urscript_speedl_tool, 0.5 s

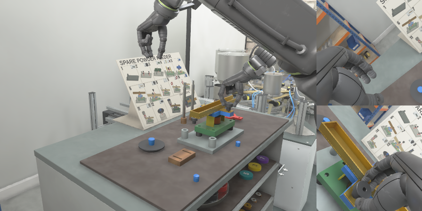R 243 253 872, -5 100 3, -88 -6 47, 21, tips 14 22 104, 20 57 106, 5 53 104, -9 36 47, -18 35 42. L -11 76 746, 0 100 0, 75 0 -66, 25, tips 13 -21 105, 20 -58 105, 5 -58 105, -8 -34 56, -18 -33 50. Base. Camera 397, 0 29 96, 100 0 0

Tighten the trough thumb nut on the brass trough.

speedl(in_tool([0.002, 0.001, -0.009, 0.01, 0.07, -1.24]), a=5) # right
rq_move(155) # right
set_thumb([0.000, -0.011, 0.000]) # right
set_index([-0.002, 0.010, 0.000]) # right
set_middle([-0.001, 0.014, 0.000]) # right
set_ring([0.000, -0.004, 0.007]) # right
set_little([-0.001, 0.001, 0.003]) # right
speedl(in_tool([0.000, 0.000, 0.000, 0.00, 0.00, 0.00]), a=5) # left
rq_move(176) # left
set_thumb([0.000, 0.000, 0.000]) # left
set_index([0.000, 0.000, 0.000]) # left
set_middle([0.000, 0.000, 0.000]) # left
set_ring([0.000, 0.000, 0.000]) # left
set_little([0.000, 0.000, 0.000]) # left
set_base([0.000, 0.000, 0.000])
